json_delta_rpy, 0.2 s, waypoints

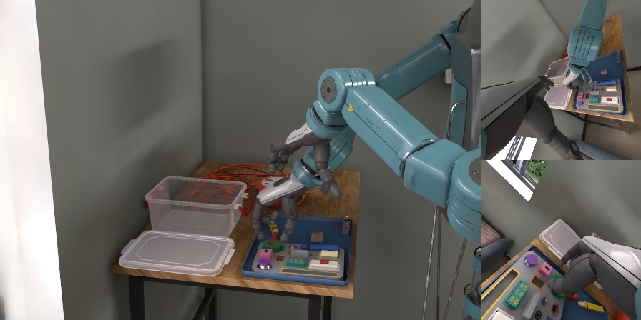R 481 78 63, 3 0 -100, 100 1 3, 19, tips 15 23 124, 15 71 125, 6 44 74. L 405 217 225, 0 0 -100, -71 71 0, 96, tips 15 36 106, 21 -129 107, 4 -130 108. Base. Camera 320 1250 598, 18 -94 -30, -98 -19 1

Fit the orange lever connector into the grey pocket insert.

{"right": {"position": {"x": -56.1, "y": -76.4, "z": 4.8}, "rotation": {"roll": -0.1, "pitch": 0.3, "yaw": -0.3}, "grip": 0.21, "thumb": {"thumb_x": 0.1, "thumb_y": -0.8, "thumb_z": 0.0}, "index": {"index_x": -0.1, "index_y": 0.1, "index_z": 0.0}, "middle": {"middle_x": -0.1, "middle_y": 0.5, "middle_z": 0.4}}, "left": {"position": {"x": 0.2, "y": -0.5, "z": -0.2}, "rotation": {"roll": -0.2, "pitch": 0.1, "yaw": 0.1}, "thumb": {"thumb_x": -0.2, "thumb_y": 0.3, "thumb_z": 0.6}, "middle": {"middle_x": 0.0, "middle_y": 0.0, "middle_z": -0.1}}, "base": {"forward": -0.1, "left": -0.3, "turn_left": 0.0}}
